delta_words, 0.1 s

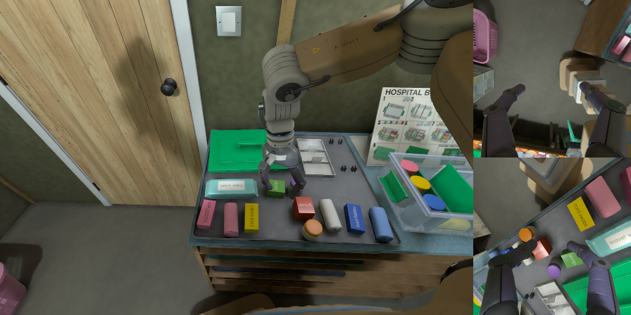R 118 438 302, 12 97 -23, -78 24 59, 49, tips 0 -33 146, 0 33 147. L -440 215 143, 0 100 0, 95 0 31, 91, tips 0 54 146, 0 -53 147. Base. Head -18 46. Camera 599, 0 72 69, 100 0 0

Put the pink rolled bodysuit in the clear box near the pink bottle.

R left 35 down 21 near 4 tipaway 2 ccw 11 tipleft 1 open 1t500500500i500500500 L left 1 open 1t500501500i500500500 B500500500 E500500
